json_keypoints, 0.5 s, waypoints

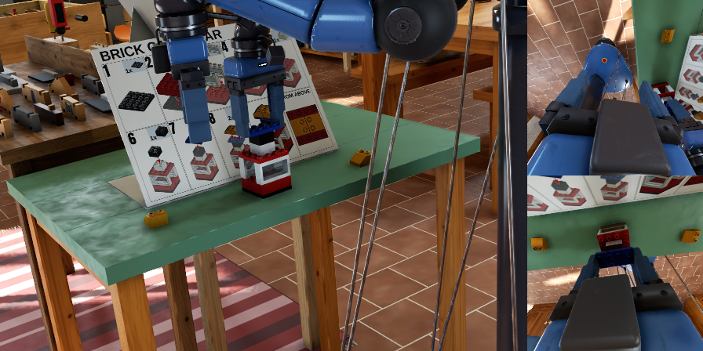R 360 18 121, 0 0 -100, -29 -96 0, 63. L 279 259 200, 0 0 -100, 73 -69 0, 94. Base. Camera -399 967 460, 59 -73 -34, -80 -60 -10
{"right": {"points": [359.8, 17.5, 241.1, 372.5, 57.5, 121.2, 348.3, -22.2, 121.0]}, "left": {"points": [279.2, 259.3, 319.6, 320.8, 219.7, 199.8, 237.9, 297.9, 199.4]}, "base": [0.0, 0.0, 0.000]}

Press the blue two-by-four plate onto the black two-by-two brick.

{"right": {"points": [360.1, 17.6, 239.7, 374.3, 62.9, 119.8, 346.8, -27.3, 119.6]}, "left": {"points": [281.0, 260.0, 318.9, 322.4, 220.3, 199.0, 239.4, 298.6, 198.7]}, "base": [0.0, -0.2, 0.000]}
